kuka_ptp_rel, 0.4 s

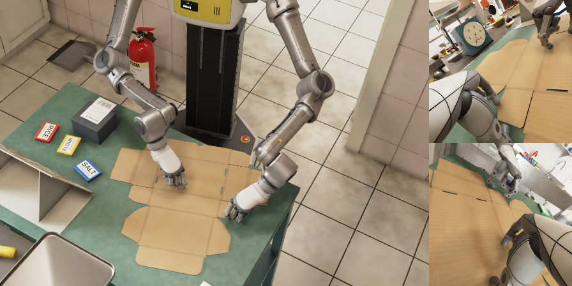R joints 50 12 -50 77 45 -60 3, 686 83 832, 0 0 -100, 56 83 0, 38, tips 13 12 127, 16 87 128, 6 47 80, -11 44 71. L joints 41 46 -37 72 80 -51 -24, 746 323 827, 2 -14 -99, -77 63 -10, 23, tips 15 -23 122, 17 -78 123, 6 -47 80, -11 -43 71. Torso joints 753. Base. Camera 1778 467 2362, -64 -15 -75, -28 96 5

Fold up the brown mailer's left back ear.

R: PTP_REL {A1 0.06, A2 -0.13, A3 -0.03, A4 -0.36, A5 0.08, A6 0.17, A7 -0.15}
R: GRIP(37.3)
R: SET_thumb({thumb_x 0.9, thumb_y 2.6, thumb_z 0.0})
R: SET_index({index_x 0.1, index_y 1.7, index_z 0.7})
L: PTP_REL {A1 0.18, A2 -0.49, A3 -0.39, A4 0.55, A5 -1.02, A6 0.18, A7 1.34}
L: GRIP(22.9)
